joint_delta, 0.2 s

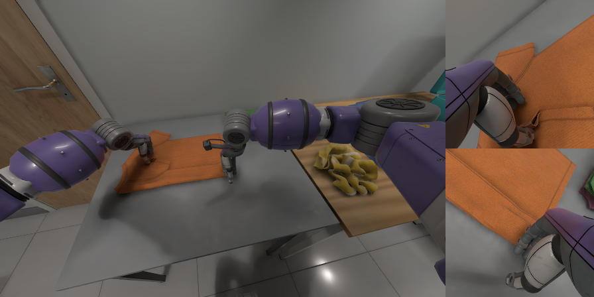R joints 106 38 -96 105 -112 76 -109, 455 -95 824, -47 0 -88, 88 0 -47, 29, tips 15 25 125, 21 69 126, 4 69 126, -13 70 122. L joints 89 42 -73 83 46 -60 46, 623 206 810, -7 0 -100, -100 0 7, 40, tips 15 -20 125, 21 -74 125, 4 -74 125, -13 -75 122. Torso joints 403. Base. Head -11 47. Camera 174 -16 1282, 67 -14 -73, -20 -98 0

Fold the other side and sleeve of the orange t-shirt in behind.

R501492502478505496485501t500500500i500500500m500500500r500500500 L505487501475505505487501t500500500i500501500m500500500r500501500 E501500
